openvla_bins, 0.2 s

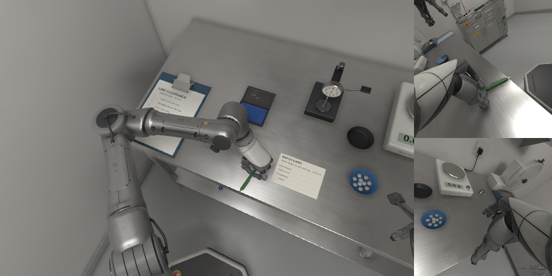R 482 195 587, 13 40 91, 93 -36 3, 104, tips 9 -10 133, 25 112 135, 7 113 135, -11 113 131. L 150 118 853, 2 52 85, -79 -51 34, 0, tips 18 -41 122, 19 -61 123, 7 -47 73, -11 -44 65. Camera 844, -13 -40 -91

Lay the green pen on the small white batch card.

128 128 128 128 128 128 255 128 128 128 128 128 128 128 128 128 128 128 128 128 127 127 128 128 128 0 128 128 128 128 128 128 128 128 127 128 128 127
